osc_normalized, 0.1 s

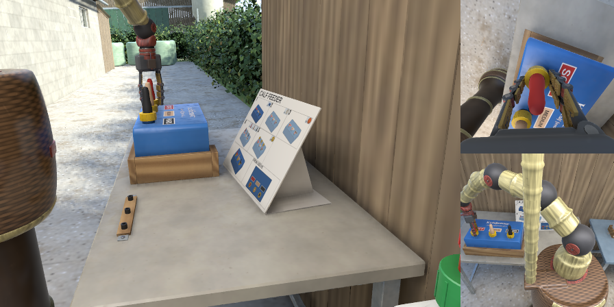R 481 602 968, 0 -1 -100, 97 24 -1, 54. Camera 381 -933 1197, 25 92 -29, 96 -27 -4

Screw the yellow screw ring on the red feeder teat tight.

[-0.001, 0.002, -0.003, 0.001, -0.005, -0.209, 0.33]
